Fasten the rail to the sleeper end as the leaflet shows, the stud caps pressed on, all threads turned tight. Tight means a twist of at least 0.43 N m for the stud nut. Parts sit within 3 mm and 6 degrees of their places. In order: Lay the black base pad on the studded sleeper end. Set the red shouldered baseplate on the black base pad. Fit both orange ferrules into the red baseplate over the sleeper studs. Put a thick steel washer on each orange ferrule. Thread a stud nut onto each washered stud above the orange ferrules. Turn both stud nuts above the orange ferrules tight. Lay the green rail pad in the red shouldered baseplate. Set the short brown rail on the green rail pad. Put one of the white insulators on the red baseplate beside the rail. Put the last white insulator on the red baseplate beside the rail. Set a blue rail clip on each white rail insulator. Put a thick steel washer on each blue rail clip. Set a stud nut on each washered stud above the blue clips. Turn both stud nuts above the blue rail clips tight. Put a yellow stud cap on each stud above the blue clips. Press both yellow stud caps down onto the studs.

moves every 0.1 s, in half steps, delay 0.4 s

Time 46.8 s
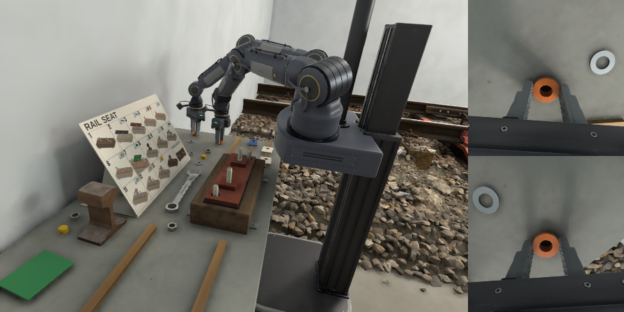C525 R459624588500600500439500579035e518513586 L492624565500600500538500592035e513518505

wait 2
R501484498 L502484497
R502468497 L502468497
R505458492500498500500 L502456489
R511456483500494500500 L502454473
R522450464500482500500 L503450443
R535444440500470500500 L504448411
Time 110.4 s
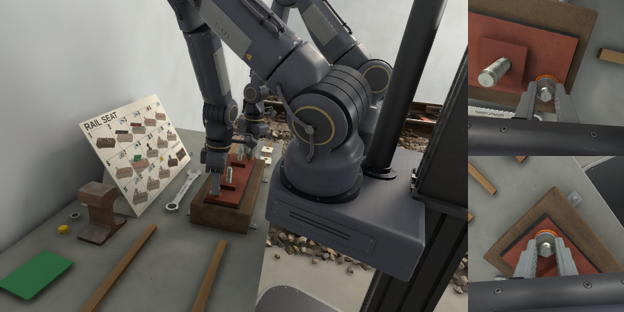C525 R522602484500600500549500413023e538467471 L495602418500600500474500404023e477474386

R499500497499538502500 L498500499500538500500
R499500497500526500500 L498500499500528500500
R499500497500516500500
hold
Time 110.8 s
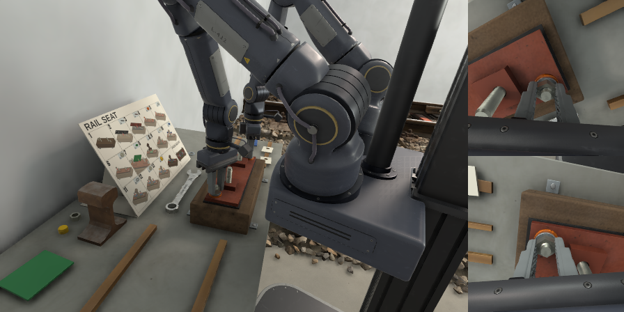C525 R522602484500600500496500400023e536467467 L495602418500600500427500432023e475475384

hold
L501500498500500500500
hold
hold
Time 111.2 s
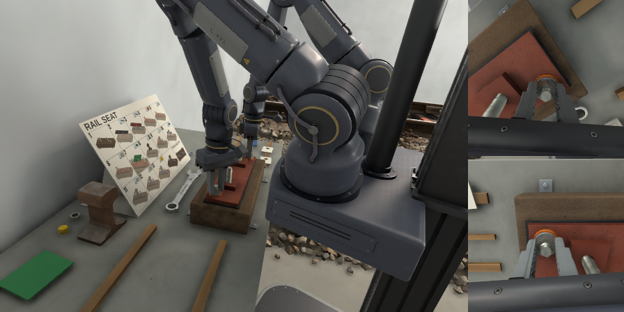C525 R522602484500600500486500401023e535468466 L495602418500600500420500440023e475476384

hold
R499500497499504502510 L501500498500500500510
hold
R499500497500502500500
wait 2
R503498499
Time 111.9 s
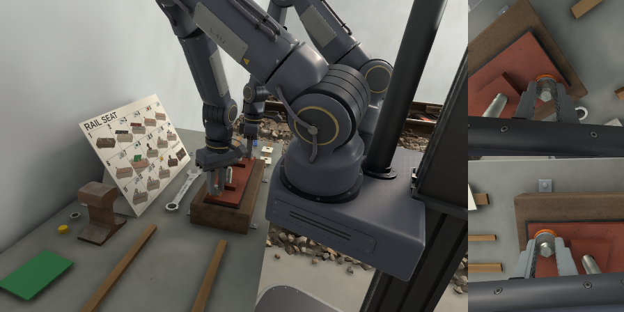C525 R522602484500600500485500401023e536468467 L495602418500600499420500439023e475476384

R503496499 L503496499
R503482499 L503480499502506501500
R503464499 L500460500502506501540
R503458499 L495432497499500502540
